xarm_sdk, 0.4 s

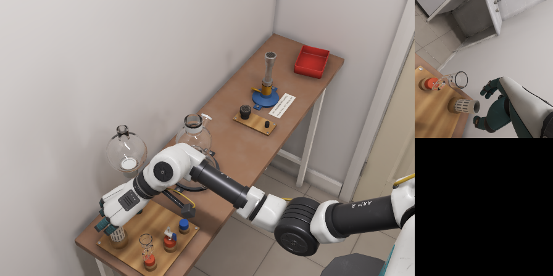R 634 -32 909, 49 -12 -86, 23 97 0, 48, tips 15 15 125, 24 78 125, 6 78 125, -10 40 66, -21 39 60. Base. Camera 136 396 1872, 34 -58 -74, -86 -50 0
arm.set_servo_cartesian([634.3, -31.6, 909.3, 180.0, 30.2, 166.6])
arm.set_gripper_position(427)
arm.move_thumb(15.1, 15.1, 124.6)
arm.move_index(23.7, 78.4, 125.5)
arm.move_middle(6.0, 78.3, 125.3)
arm.move_ring(-10.1, 40.0, 66.2)
arm.move_little(-21.4, 39.1, 59.8)
base.move(0.0, 0.0, 0.0)

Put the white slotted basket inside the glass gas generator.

arm.set_servo_cartesian([647.5, -34.5, 883.3, 180.0, 30.1, 166.7])
arm.set_gripper_position(314)
arm.move_thumb(15.2, 21.3, 124.6)
arm.move_index(23.7, 70.7, 125.5)
arm.move_middle(6.0, 70.5, 125.3)
arm.move_ring(-10.2, 40.2, 65.4)
arm.move_little(-21.0, 39.0, 59.1)
base.move(0.0, 0.1, 0.0)
